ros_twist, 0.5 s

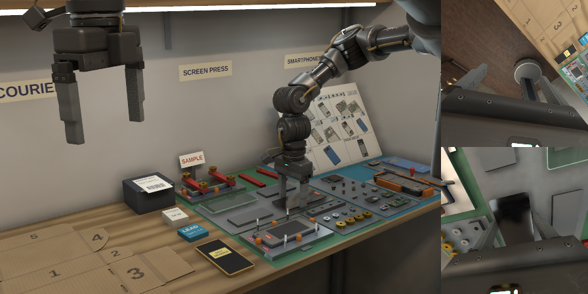R 481 -339 874, -1 0 -100, 87 -50 0, 76. L 516 366 1258, 0 0 -100, 0 -100 0, 110. Base. Camera 133 802 1391, 43 -85 -29, -90 -44 -3

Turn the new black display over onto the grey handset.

right_twist: {linear: {x: 0.001, y: 0.000, z: 0.028}, angular: {x: 0.00, y: 0.00, z: -0.02}}
right_gripper: {position: 0.065}
left_twist: {linear: {x: 0.000, y: 0.000, z: 0.000}, angular: {x: 0.00, y: 0.00, z: 0.00}}
left_gripper: {position: 0.110}
cmd_vel: {linear: {x: 0.000, y: 0.000}, angular: {z: 0.000}}
